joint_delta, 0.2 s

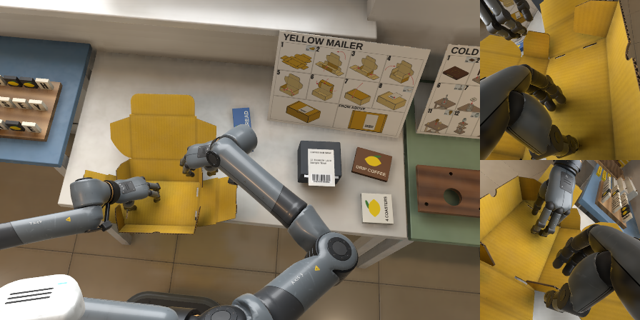R joints 44 55 -54 105 93 -59 -45, 519 -96 104, 0 1 -100, -1 100 1, 33, tips 17 22 123, 26 72 125, 6 71 125, -13 40 67. L joints 26 58 -67 120 35 -38 19, 438 69 20, 0 -4 -100, -57 82 -3, 50, tips 16 -14 124, 27 -80 125, 6 -80 125, -13 -40 67. Torso joints 629. Base. Camera 88 -239 1298, 37 3 -93, 10 -99 1

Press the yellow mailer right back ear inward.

R493484492476492508482493t500504500i500496500m500495500r500500500 L500500500500499500500534t501521499i502483500m500482500r500500500 B500500500
